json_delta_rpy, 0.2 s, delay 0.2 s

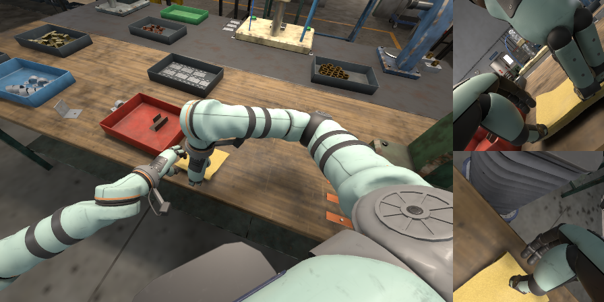R 377 -99 55, 41 -26 -87, -57 67 -47, 27, tips 12 19 105, 17 59 106, 3 59 105. L 433 -49 47, 31 -40 -86, -62 61 -50, 27, tips 13 -19 104, 17 -59 105, 4 -59 105. Camera 132 -33 495, 52 -29 -80, -42 -91 6

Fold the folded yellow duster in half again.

{"right": {"position": {"x": -1.2, "y": -11.2, "z": 1.0}, "rotation": {"roll": 2.8, "pitch": 0.8, "yaw": -8.0}, "grip": 0.35}, "left": {"position": {"x": 16.3, "y": 12.6, "z": 11.4}, "rotation": {"roll": -1.4, "pitch": 1.7, "yaw": 3.4}}}
